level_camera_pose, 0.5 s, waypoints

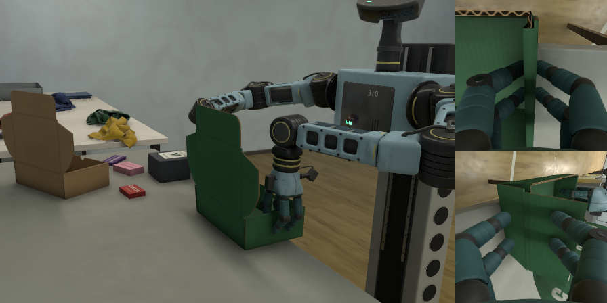R 9 325 1142, 39 58 -71, 28 -81 -51, 44, tips 19 -30 131, 19 30 131, -19 30 131, -19 -30 131. L 128 388 881, -5 100 2, 49 4 -87, 3, tips 19 10 130, 19 -9 131, -19 -9 130, -19 10 130. Base. Camera 1210, 1 24 97, 100 -2 0
R502581536539558429528419449044t500500500i500500500m500500500r500500500 L532597470495600502549504413003t500500500i500500500m500500500r500500500 B500500500

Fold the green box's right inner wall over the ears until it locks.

R509586524530578445538437432044m500501500 L532597470495600502549504413000t500478488i500533479m500530479r500469480
